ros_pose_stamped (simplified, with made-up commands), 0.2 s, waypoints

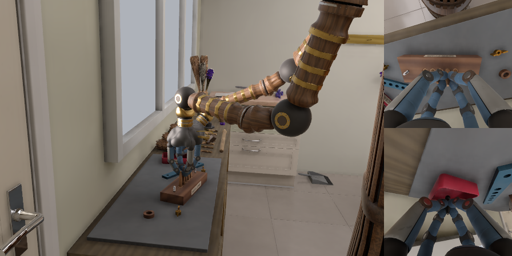R 800 -255 65, 43 55 -72, -25 84 49, 6, tips 0 -13 178, 12 0 179, 0 13 178, -13 0 179. L 603 54 100, 0 0 -100, -75 66 0, 6, tips 0 12 179, 12 -1 179, 0 -14 179, -14 0 178. Base. Camera 67 1138 568, 41 -88 -24, -90 -43 3
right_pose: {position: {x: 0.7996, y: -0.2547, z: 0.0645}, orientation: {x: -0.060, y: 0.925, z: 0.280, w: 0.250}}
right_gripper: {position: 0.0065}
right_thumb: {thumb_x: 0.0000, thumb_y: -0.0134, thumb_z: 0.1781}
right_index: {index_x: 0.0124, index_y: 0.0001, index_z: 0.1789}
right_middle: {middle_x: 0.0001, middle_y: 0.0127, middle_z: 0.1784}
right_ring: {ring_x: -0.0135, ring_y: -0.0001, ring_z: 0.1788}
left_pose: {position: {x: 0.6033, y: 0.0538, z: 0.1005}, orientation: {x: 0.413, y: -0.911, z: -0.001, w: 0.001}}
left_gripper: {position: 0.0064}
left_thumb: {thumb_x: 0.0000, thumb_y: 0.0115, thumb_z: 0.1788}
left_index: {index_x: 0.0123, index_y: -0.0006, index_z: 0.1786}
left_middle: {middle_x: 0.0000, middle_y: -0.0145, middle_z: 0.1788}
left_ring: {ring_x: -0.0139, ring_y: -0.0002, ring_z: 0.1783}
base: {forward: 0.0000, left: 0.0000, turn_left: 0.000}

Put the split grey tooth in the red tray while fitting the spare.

right_pose: {position: {x: 0.7999, y: -0.2543, z: 0.0646}, orientation: {x: -0.061, y: 0.925, z: 0.280, w: 0.250}}
right_gripper: {position: 0.0000}
right_thumb: {thumb_x: 0.0000, thumb_y: -0.0033, thumb_z: 0.1723}
right_index: {index_x: -0.0046, index_y: -0.0007, index_z: 0.1682}
right_middle: {middle_x: 0.0010, middle_y: -0.0013, middle_z: 0.1704}
right_ring: {ring_x: 0.0035, ring_y: -0.0009, ring_z: 0.1688}
left_pose: {position: {x: 0.6035, y: 0.0539, z: 0.0962}, orientation: {x: 0.413, y: -0.911, z: -0.001, w: 0.001}}
left_gripper: {position: 0.0000}
left_thumb: {thumb_x: 0.0000, thumb_y: 0.0003, thumb_z: 0.1722}
left_index: {index_x: -0.0019, index_y: -0.0013, index_z: 0.1701}
left_middle: {middle_x: -0.0018, middle_y: 0.0034, middle_z: 0.1679}
left_ring: {ring_x: 0.0023, ring_y: -0.0002, ring_z: 0.1691}
base: {forward: 0.0001, left: -0.0001, turn_left: 0.000}
